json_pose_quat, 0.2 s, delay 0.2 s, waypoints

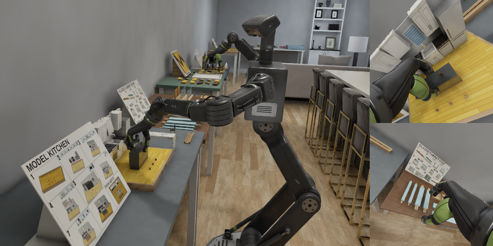R 301 -498 318, 1 -1 -100, 98 -17 1, 67, tips 15 5 125, 24 88 126, 6 88 125, -10 40 66, -22 39 59. L 533 313 68, -1 1 -100, -100 2 1, 37, tips 15 -18 124, 23 -69 125, 6 -69 125, -10 -43 56, -22 -41 51. Base. Camera 131 1687 598, 14 -95 -28, -99 -16 4
{"right": {"position": [0.301, -0.498, 0.318], "rotation": [0.006, 0.766, 0.643, 0.002], "gripper": 0.067, "thumb": [0.015, 0.005, 0.125], "index": [0.024, 0.088, 0.126], "middle": [0.006, 0.088, 0.125], "ring": [-0.010, 0.040, 0.066], "little": [-0.022, 0.039, 0.059]}, "left": {"position": [0.533, 0.313, 0.068], "rotation": [0.001, 0.701, -0.713, -0.006], "gripper": 0.037, "thumb": [0.015, -0.018, 0.124], "index": [0.023, -0.069, 0.125], "middle": [0.006, -0.069, 0.125], "ring": [-0.010, -0.043, 0.056], "little": [-0.022, -0.041, 0.051]}, "base": [0.000, 0.000, 0.000]}

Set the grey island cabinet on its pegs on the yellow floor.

{"right": {"position": [0.301, -0.498, 0.317], "rotation": [0.007, 0.766, 0.643, 0.005], "gripper": 0.068, "ring": [-0.010, 0.040, 0.065], "little": [-0.021, 0.039, 0.059]}, "left": {"position": [0.533, 0.313, 0.066], "rotation": [0.002, 0.705, -0.710, -0.003], "gripper": 0.041, "thumb": [0.015, -0.014, 0.124], "index": [0.023, -0.073, 0.125], "middle": [0.006, -0.073, 0.125], "ring": [-0.010, -0.044, 0.055], "little": [-0.021, -0.041, 0.051]}}
